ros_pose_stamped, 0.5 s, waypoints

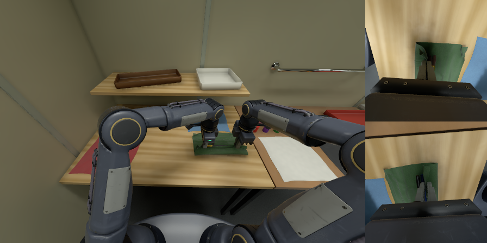R 430 -275 51, 0 0 -100, -100 0 0, 6. L 428 -112 52, 0 0 -100, 100 0 0, 2. Base. Head 0 42. Camera 56 -1 549, 74 0 -67, 0 -100 0
right_pose: {position: {x: 0.4295, y: -0.2752, z: 0.0511}, orientation: {x: 0.708, y: -0.706, z: 0.001, w: 0.001}}
right_gripper: {position: 0.0063}
left_pose: {position: {x: 0.4279, y: -0.1120, z: 0.0519}, orientation: {x: -0.707, y: -0.707, z: 0.000, w: 0.000}}
left_gripper: {position: 0.0016}
base: {forward: 0.0000, left: 0.0000, turn_left: 0.000}
head: {pan: -0.001, tilt: 0.735}

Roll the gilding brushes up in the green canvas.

right_pose: {position: {x: 0.4373, y: -0.2758, z: 0.0517}, orientation: {x: 0.708, y: -0.706, z: 0.001, w: 0.000}}
right_gripper: {position: 0.0057}
left_pose: {position: {x: 0.4352, y: -0.1117, z: 0.0523}, orientation: {x: -0.709, y: -0.706, z: -0.001, w: 0.002}}
left_gripper: {position: 0.0032}
base: {forward: 0.0000, left: -0.0005, turn_left: 0.000}
head: {pan: -0.001, tilt: 0.736}
